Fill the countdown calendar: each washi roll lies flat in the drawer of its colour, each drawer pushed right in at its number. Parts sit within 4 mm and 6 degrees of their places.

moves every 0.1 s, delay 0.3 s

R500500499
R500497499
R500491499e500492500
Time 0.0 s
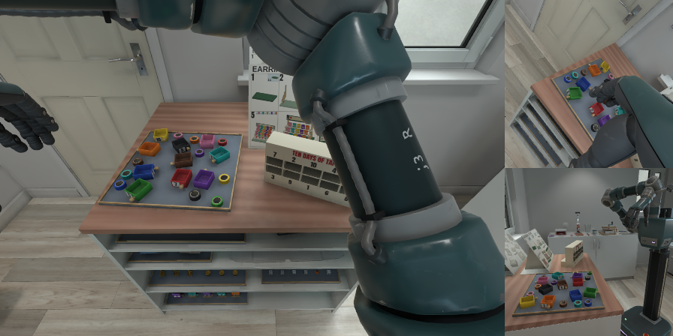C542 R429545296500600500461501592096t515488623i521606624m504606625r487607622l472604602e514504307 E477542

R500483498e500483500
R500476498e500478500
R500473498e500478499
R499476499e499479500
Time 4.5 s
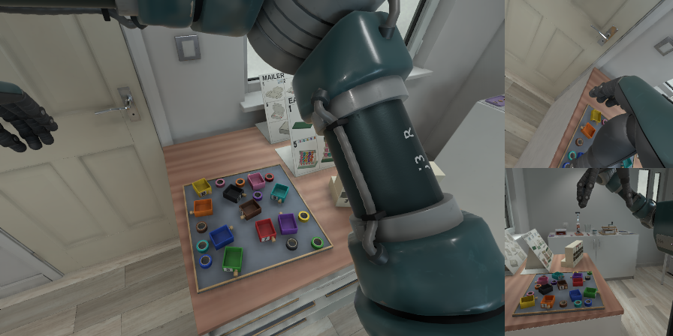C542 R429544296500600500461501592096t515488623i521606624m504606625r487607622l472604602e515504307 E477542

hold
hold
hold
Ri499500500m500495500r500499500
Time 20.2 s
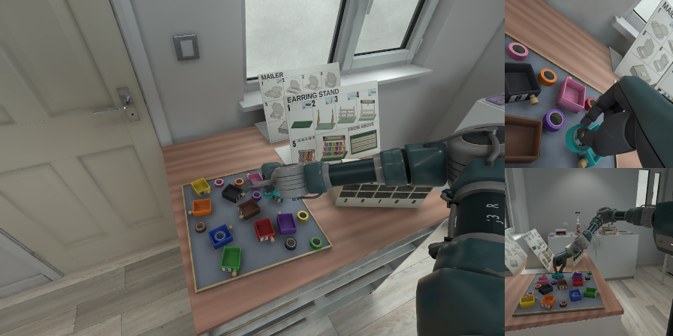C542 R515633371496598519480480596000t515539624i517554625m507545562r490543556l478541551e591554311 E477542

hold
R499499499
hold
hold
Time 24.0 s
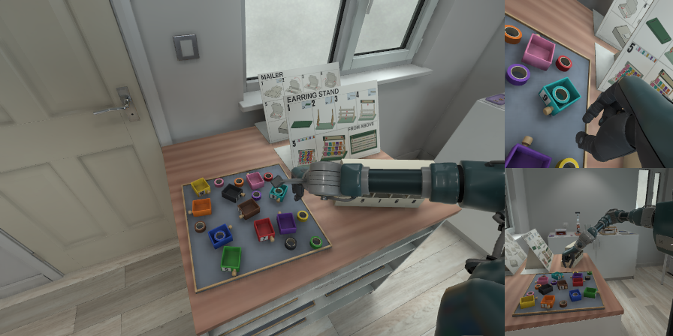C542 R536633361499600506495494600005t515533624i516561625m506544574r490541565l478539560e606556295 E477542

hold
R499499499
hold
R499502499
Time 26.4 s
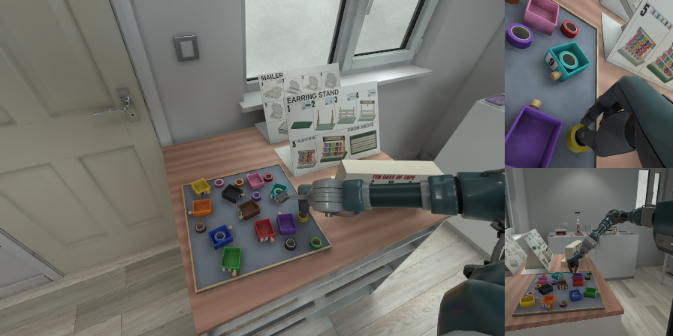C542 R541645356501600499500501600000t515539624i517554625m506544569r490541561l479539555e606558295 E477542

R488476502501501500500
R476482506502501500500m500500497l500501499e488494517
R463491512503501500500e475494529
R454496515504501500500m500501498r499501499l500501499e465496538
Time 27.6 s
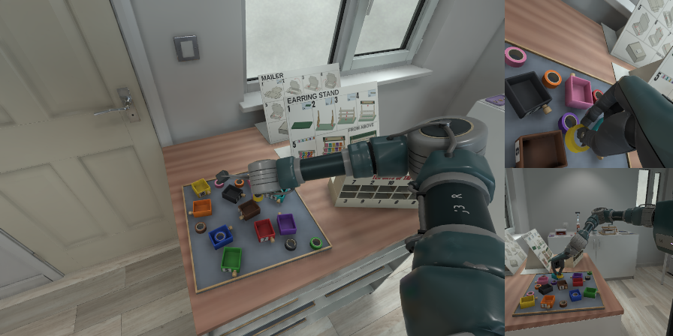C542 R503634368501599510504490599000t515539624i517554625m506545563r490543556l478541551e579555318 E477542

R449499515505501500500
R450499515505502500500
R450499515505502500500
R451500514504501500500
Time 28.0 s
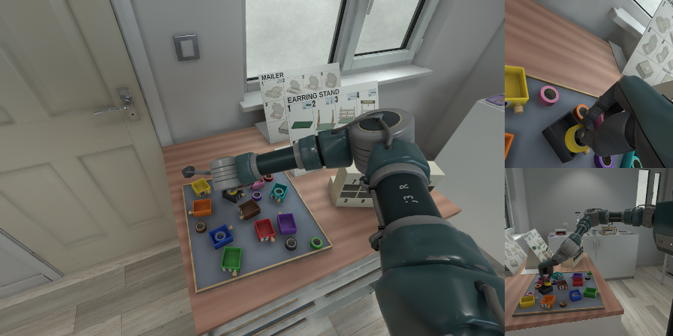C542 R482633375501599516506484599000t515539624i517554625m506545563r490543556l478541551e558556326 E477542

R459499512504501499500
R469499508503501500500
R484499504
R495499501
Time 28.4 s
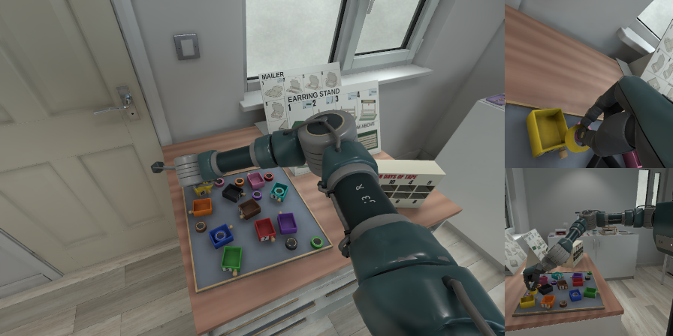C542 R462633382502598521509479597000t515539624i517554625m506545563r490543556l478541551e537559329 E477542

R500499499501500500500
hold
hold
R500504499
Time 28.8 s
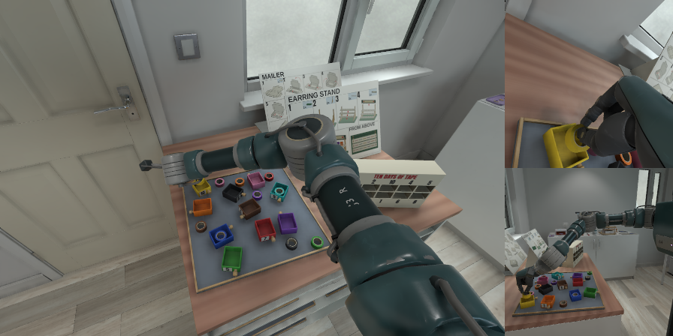C542 R456633384503597523510477597000t515539624i517554625m506545563r490543556l478541551e528560328 E477542

R500509499
R500516499
R500520499t501508497i501492497
R500517498t500503499i500497499
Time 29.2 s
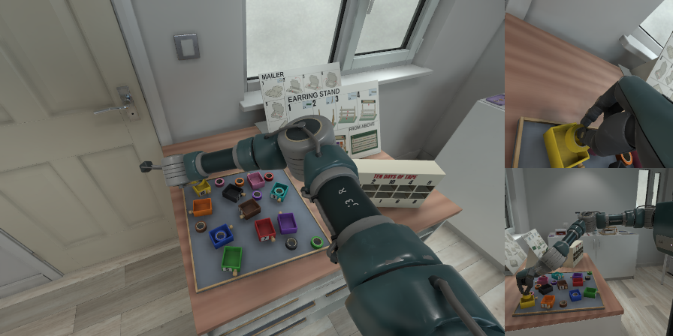C542 R456634384503597524509476597000t515539624i517554625m506545563r490543556l478541551e528561328 E477542

R500509499t500499500i500501500
R500503499t500499500i500501500
R500501498t500498500i500502500
Rt500498500i500502500
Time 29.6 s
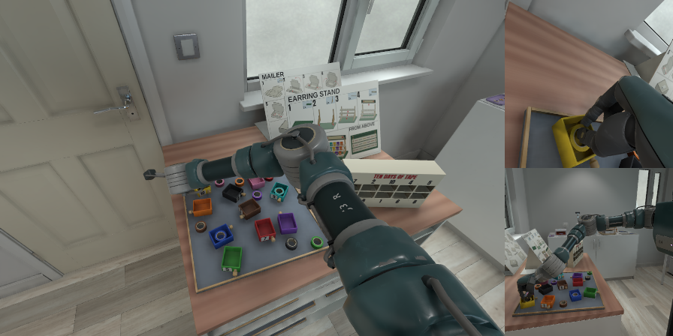C542 R456641384503597524509476597000t515538624i516555625m506545563r490543556l478541551e526565327 E477542

Rt500498500i500502500
Ri499502500m500499503r500499502l500499501
Rt500498500i499503500m500498504r500499504l500499503
R500496499t500498500i499503500m500500503
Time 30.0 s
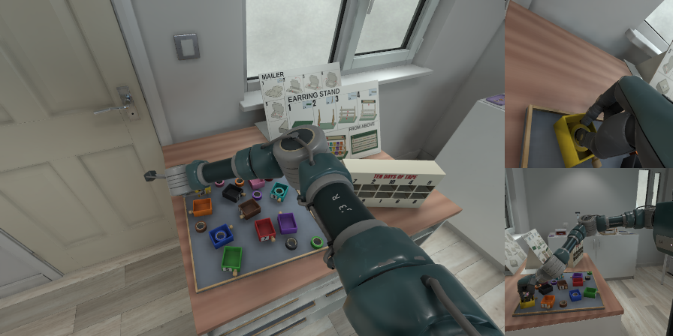C542 R456642384503597524509476597000t515536624i516557625m506545563r490543556l478541551e526566327 E477542

R500492499m500500502
R499485499m500500502r500500502l501500502
R499481499i500501500m500500502r500500503
R499481499m500500502r500501503
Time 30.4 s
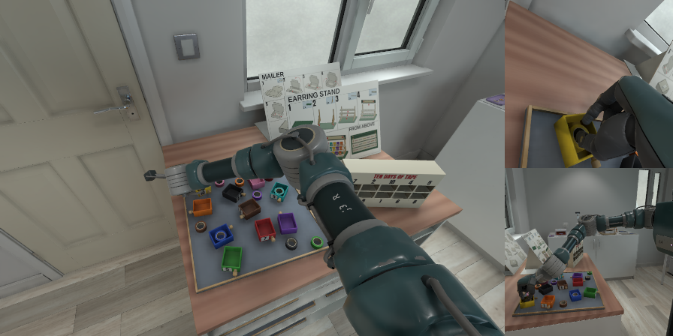C542 R456641384503597524509476597003t515534624i516560625m507544567r490542559l478540554e526565327 E477542

R500485498t500499500m500500502r500500502l500500502
R500492498m500500502r500500502
Rm500500502l500500502
Rm500500502r500500502l500500502
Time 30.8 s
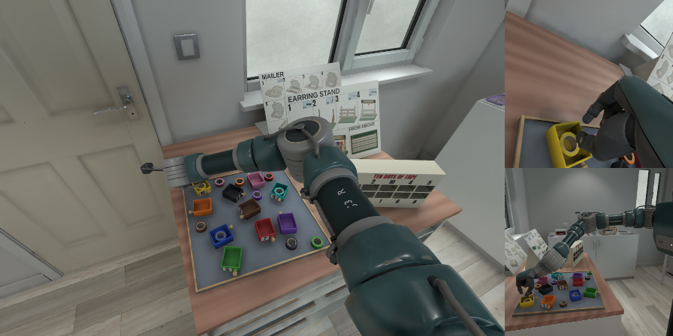C542 R456634384503597524509476597004t515533624i516561625m507544569r490542562l479540555e527561328 E477542

Rm500500502r500499501
R500499499m500500502r500499501
R504499501498501500500m499500502r500499501
R509499504496503501500l501499501
R517499508493505501500m500500501
R524498512490507501500
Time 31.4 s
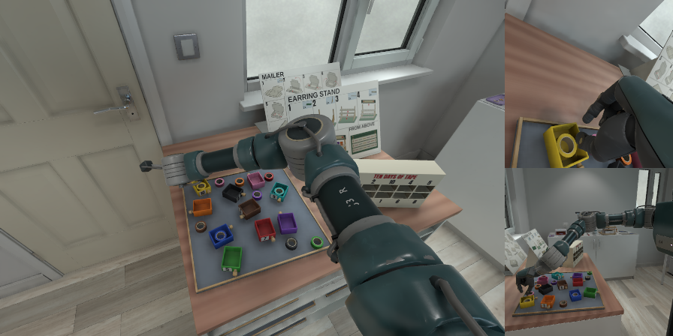C542 R456633384503597524509476597005t514533624i516561625m507544573r490541565l478540558e528560328 E477542

R527498513488508502500
R526499513489508503500
R520499509491506502500
R513499506494504501500
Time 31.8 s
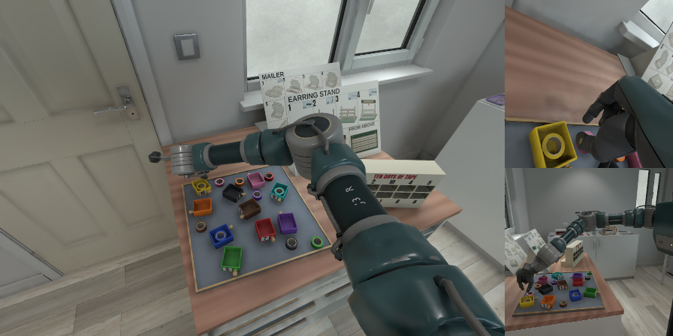C542 R463633387503599514516486598005t514533624i516561625m506544574r490541566l479539559e532560328 E477542

R505499502
hold
R500499498
hold
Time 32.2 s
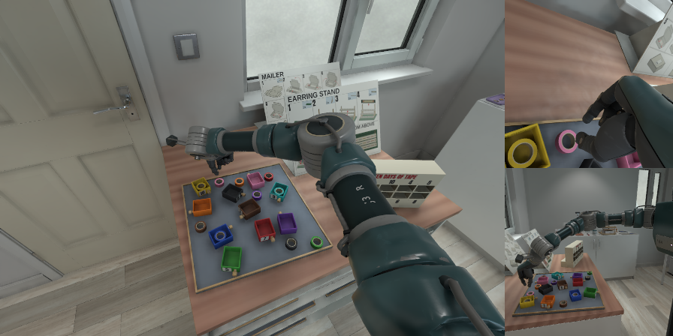C542 R471633391500600500525500597005t514533624i516561625m506544574r490541566l479539559e536560328 E477542

hold
R500502499
R500506499
R500512498
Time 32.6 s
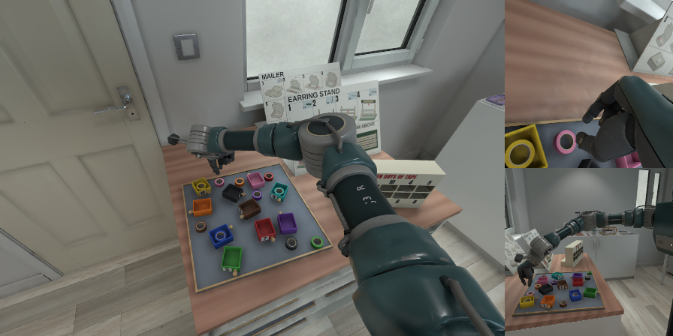C542 R472633392500600500526500597005t514533624i516561625m506544574r490541566l479539559e536560329 E477542

R499517498
R500519498
R500519498t500502500i500497500
R500514499t500504500i500495500
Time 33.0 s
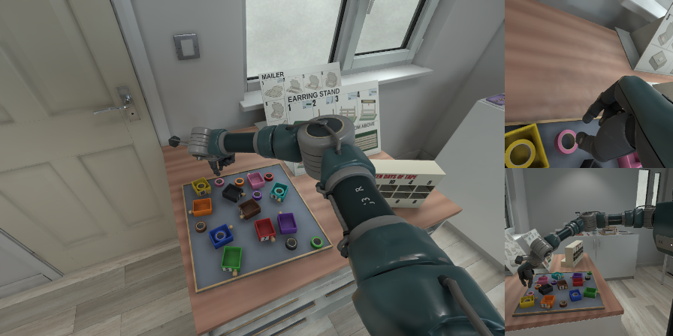C542 R472636392500600500526500597005t514533624i516561625m506544574r490541566l479539559e536561328 E477542

R499509498i500495500
R500503499t501504500i501494500
Rt501504500i501494500
Rt500504500
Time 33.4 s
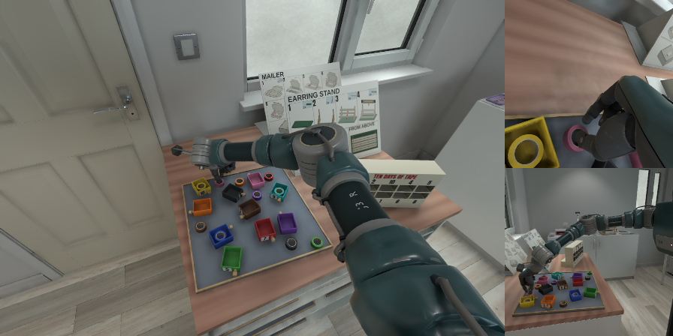C542 R472643391500600500526500597002t515534624i516559626m506544574r490541566l479539559e534565328 E477542

Rt500502499i500496498
Rt500506498i501492497m500500498r500500498l500500499
Rt501511496i502489495m500500497r500500497l500500497
Rm500500497l501500497
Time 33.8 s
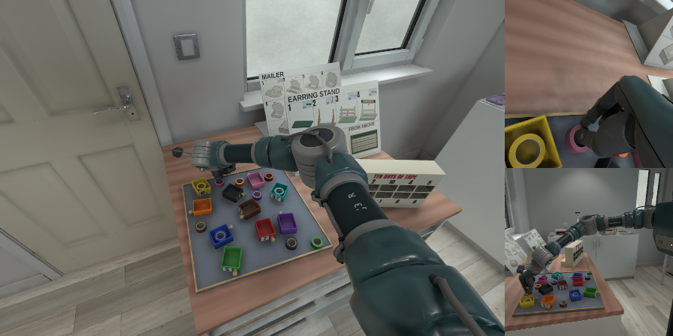C542 R472644392500600500526500597000t515537625i516554626m506544574r490541566l479539559e534566328 E477542

R499499498t502512496i502489496m500500497r500500497
Rm500500497r500500497l501501498
Rm500500497l500500498
R500497499m500500497r500500497l500500498
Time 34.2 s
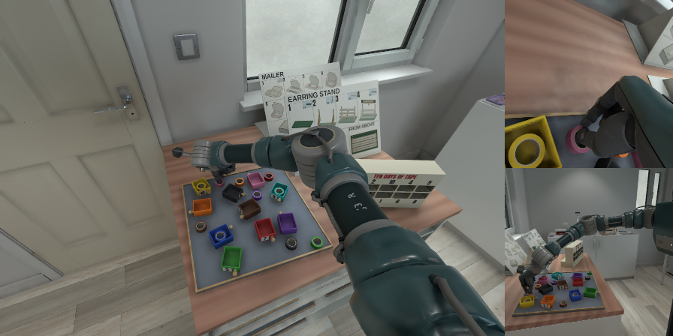C542 R472644391500600500526500597000t515538624i516553625m506544571r490541563l479539557e534566328 E477542

R500493499m500500497l500500498
R500486499m500500497r500501497l500501498
R499477498
R505475498501501500500m500501497l500501498
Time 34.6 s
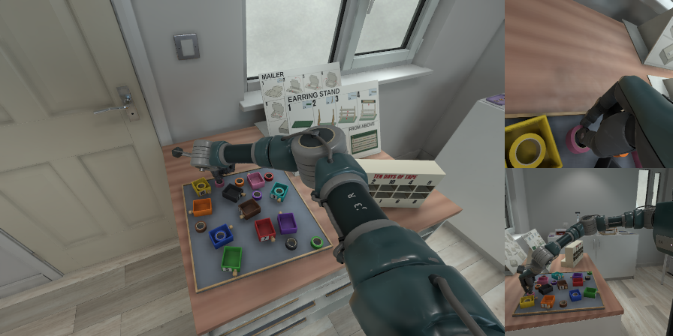C542 R472644391500600500526500597000t515538624i517553626m507544568r490540560l479539554e534566328 E477542

R515478498503501499500r499501499
R529486498506502498500
R542493498508502497500
R550498498510503497500r500501499l500501500
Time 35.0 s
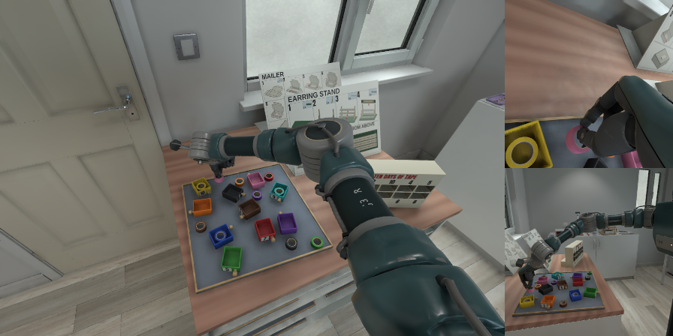C542 R473636391500600500526500597000t515538624i517553626m507544564r490541557l479541552e537561328 E477542

R551499498511503497500
R545500498509502497500
R535500498507502497500
R521500498505502498500
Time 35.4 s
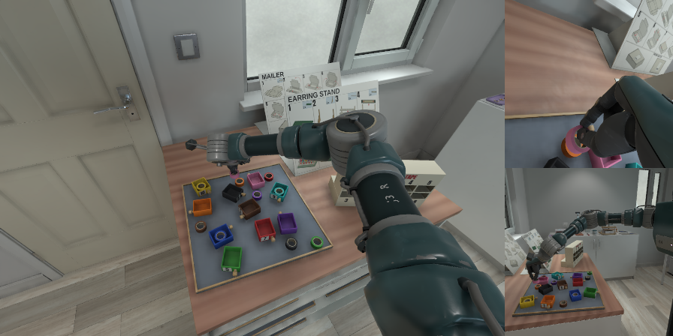C542 R489633392504599511529488595000t515538624i517553626m507545563r490542557l478541551e551558328 E477542

R509500498
hold
hold
hold
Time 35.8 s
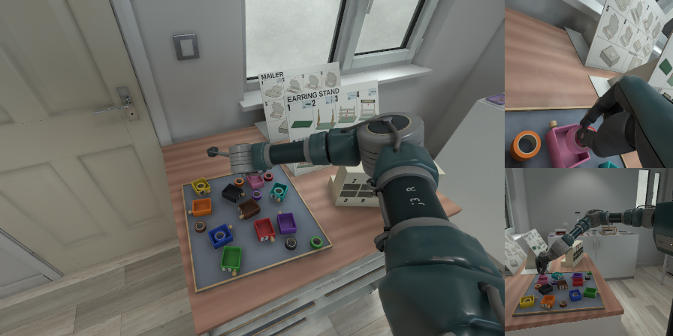C542 R504633392508597522531476592000t515538624i517553626m507545563r490543556l478542551e562558325 E477542

R499504500
R499509500
R499516500
R499519500500499500500t501509497i501492497
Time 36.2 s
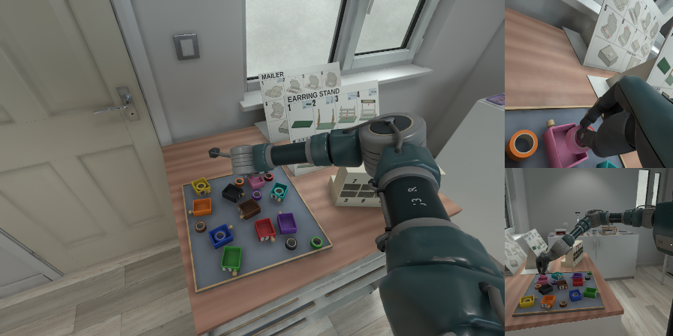C542 R505633392508597523531476592000t515538624i517553626m507545563r490543556l478542551e563558325 E477542

R499517499t500503499i500497499
R500510499t500499500i500501500
Rt500499500i500501500
R500500499t500498500i500502500
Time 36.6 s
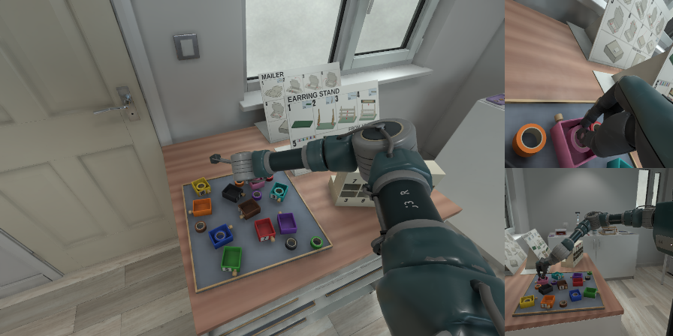C542 R504640393508597522531476592000t515538624i516553626m507545563r490543556l478542551e561561326 E477542

Rt501498500i500502500
Rt501497500i500503500
Rt500499500
hold
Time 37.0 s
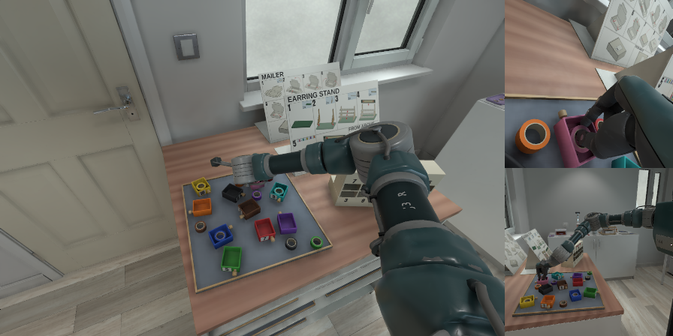C542 R504642393508597522531476592000t514536624i516555626m507545563r490543556l478542551e560562326 E477542

R499496499t500499500i499504500m500500502r500499504l500500502
R499492499m500499507l501498505
R500485498m500499505r500497504l500499503
R500481498m500498505r500499505l501498505
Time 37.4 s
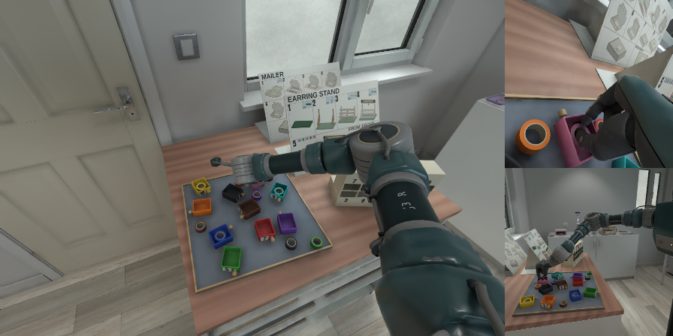C542 R504642393508597522531476592002t515534624i516557626m507545563r490543556l478542551e560562326 E477542

R499481498m500499504r500499505
R499485499m500499504r500501503
R500492499r500500502l500500502
Rm500501502
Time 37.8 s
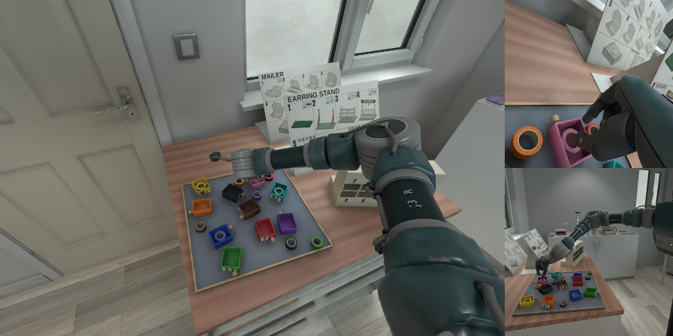C542 R504636393508597522531476592004t515533624i516561626m507543570r490540563l479539557e562560325 E477542

hold
hold
R501499499499503500500
R503499500498506500500
R506499502497510501500
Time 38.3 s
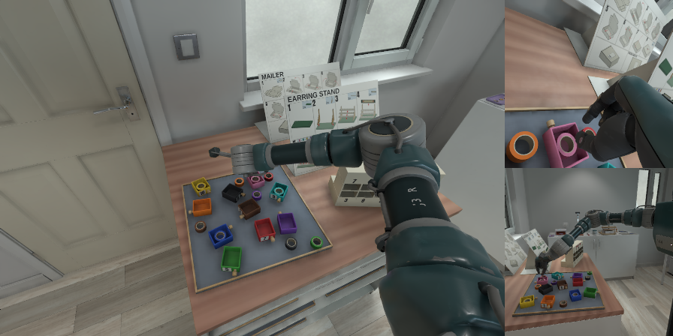C542 R504633393508597522531476592004t515533624i516561626m507543574r490540566l479539559e563558325 E477542

R509499503496514502500
R511498504496517503500
R512498504495518503500
R513499504495518503500
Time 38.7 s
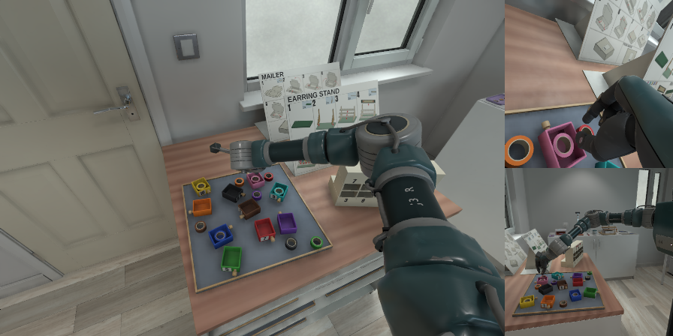C542 R507633393509598518541480589004t515533624i516561626m507543574r490540566l479539559e561558326 E477542

R512499504495518503500
R512499504496518504500
R512499504496517504500
R513499503497517504500
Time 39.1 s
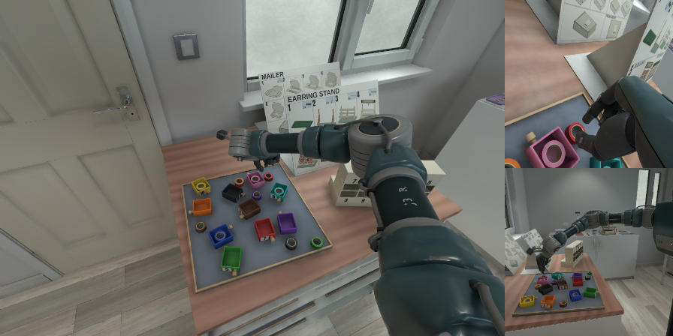C542 R512633395508599509563488577004t515533624i516561626m507543574r490540566l479539559e558559326 E477542

R511499503497516504500
R509499502498512503500
R505499501498508502500
R503499499499504501500
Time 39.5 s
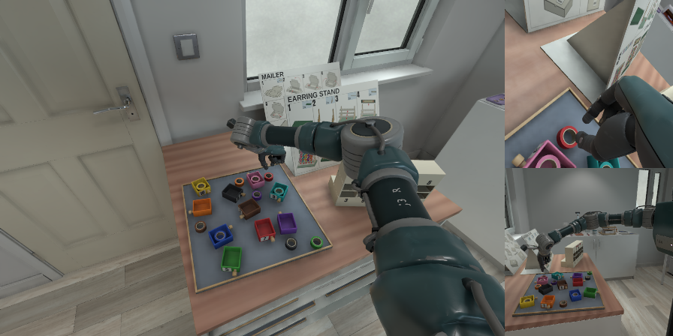C542 R517633397503600502581496559004t515533624i516561626m507543574r490540566l479539559e555560327 E477542

hold
hold
hold
R499502499
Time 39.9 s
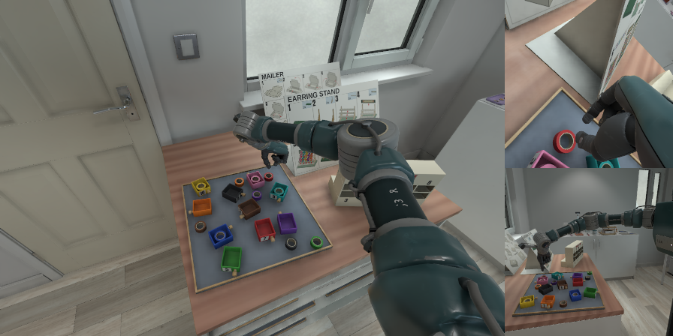C542 R519633398500600499587500550004t515533624i516561626m507543574r490540566l479539559e553561327 E477542

R499506499
R500512499
R500516499
R500519498
R500519498t500502500i500496500
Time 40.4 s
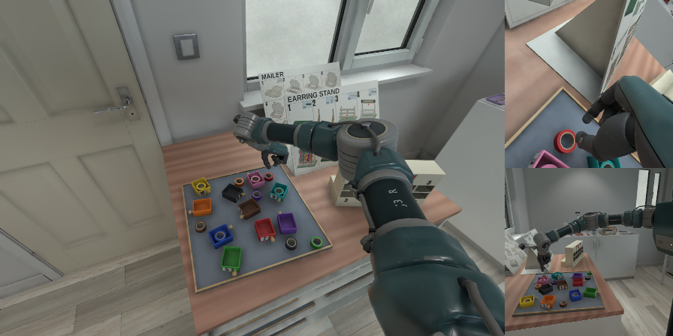C542 R519634398500600499586500550004t515533624i516561626m507543574r490540566l479539559e553562327 E477542

R500514499t500504500i501494500
R499509499t500504500i501494500
Rt500504500i501494500
R500500498t500504500i501495499
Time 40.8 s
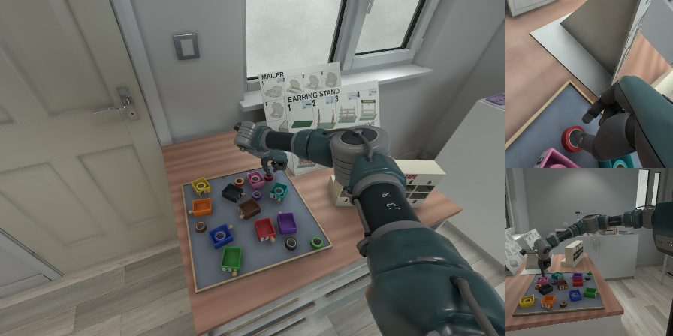C542 R519642398501600499586500550004t515533624i515560626m507543574r490540566l479539559e551566327 E477542

Rt500501500i500497499
Rt501505498i501494497r500500499l500500499
Rt501509496i502490496m500500497r500500497l501500497
Rt501511496i502488496
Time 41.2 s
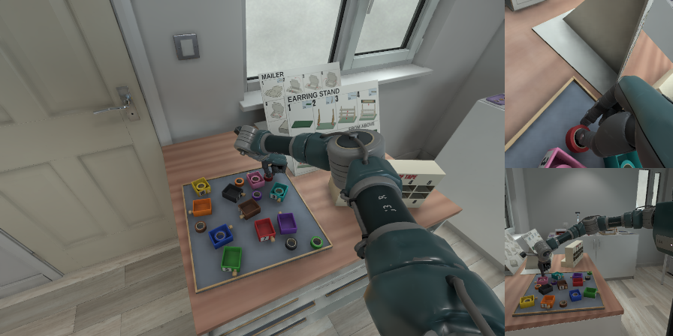C542 R519644398501600499586500550000t515537625i517554626m507543574r490540566l479539560e551567327 E477542

Rm500500497r500500497l501501497
Rm500500497r500500497
R499498499m500500497l500500498
R499495499m500500497r500500497l500500498
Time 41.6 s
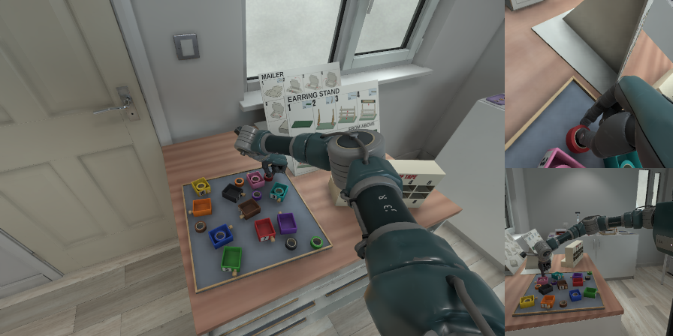C542 R519645398501600499586500550000t515538624i517553625m507544571r490540563l479539557e551567327 E477542

R499489498
R500481498m500500497r500501497l500501498
R500475497
R498476487501497499500m500500497l500501498
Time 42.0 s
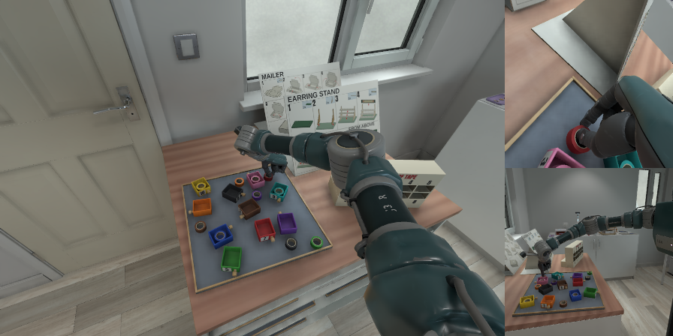C542 R519644398501600499586500550000t515538624i517553626m507544568r490540560l479540554e551567327 E477542

R496481474502493497500m500501498r500501499
R494490460503488496500
R492496451503485495500
R491500446504484495500m500501499r499501499l500501499
